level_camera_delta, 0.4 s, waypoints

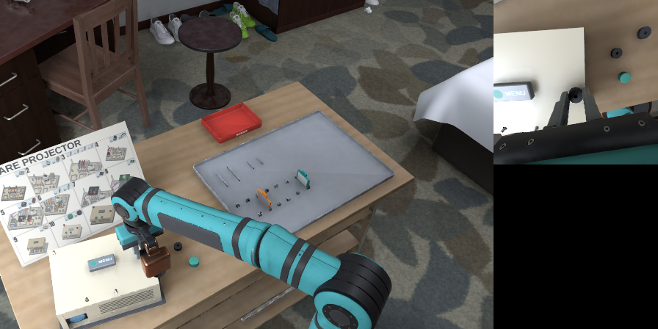R -220 1097 721, 0 100 0, 86 0 52, 24. Camera 1216, 4 72 70, 100 -6 0

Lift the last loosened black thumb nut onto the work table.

R500495500500475500488
